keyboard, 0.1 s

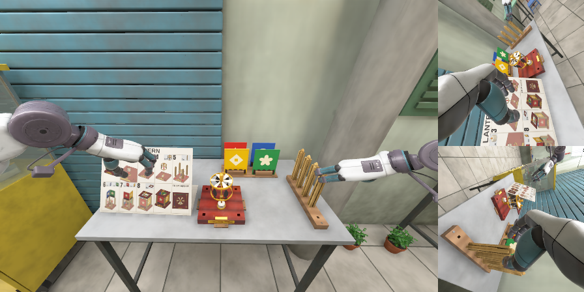R 423 363 427, 2 74 67, -100 0 3, 52, tips 21 22 153, 34 94 154, 9 94 155. L -287 318 400, -14 92 37, -93 0 -36, 50, tips 21 -23 153, 34 -93 155, 9 -94 155. Base. Head 0 29. Camera 589, 0 48 88, 100 0 0

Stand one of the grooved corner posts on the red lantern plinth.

R> f7 w4 x9 thumb 0 2 0 index 0 -3 0 middle 0 -3 0
